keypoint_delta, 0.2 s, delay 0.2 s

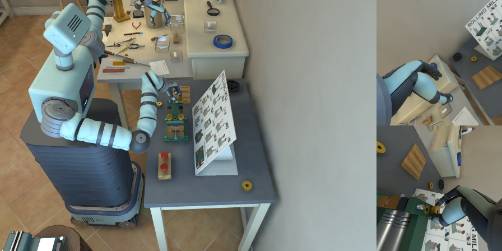R -44 948 998, 46 85 -26, 50 0 87, 11, tips 13 23 104, 14 55 105, 5 38 52. L -139 731 1310, 0 100 0, -99 0 -14, 48, tips 13 -9 104, 17 -69 106, 4 -70 105. Base. Camera 1113, 0 75 66, 100 0 0

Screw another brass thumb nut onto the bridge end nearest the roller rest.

R506501506495499496489499475t507536481i505467482m500500500 L500500500496500500504500501t500500500m500500500
